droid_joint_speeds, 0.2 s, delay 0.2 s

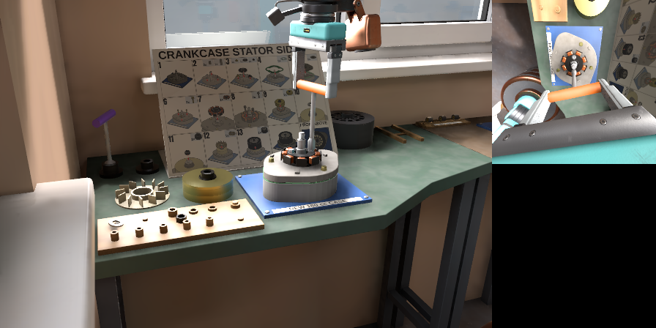R joints 19 -2 100 0 82 122, 607 -190 216, 0 0 -100, 63 -77 0, 89. Base. Camera 610 691 396, 14 -92 -36, -99 -15 -1

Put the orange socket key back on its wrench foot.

[-0.31, -0.12, 0.08, 0.00, 0.03, -0.75, 0.28, 0.000, 0.000, 0.00]
